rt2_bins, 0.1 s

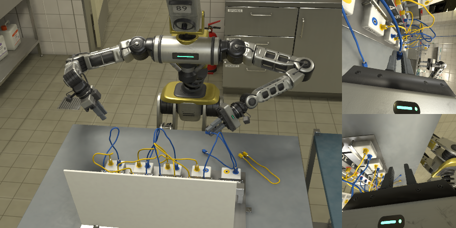R 379 -320 202, -9 47 -88, -98 -18 1, 28. L 394 134 160, 57 -73 -39, -5 -50 86, 14. Base. Camera 1820 221 1240, -81 -14 -57, -15 99 -4

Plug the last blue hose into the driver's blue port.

0 128 128 128 128 128 128 190 130 126 117 143 111 123 254 128 128 128
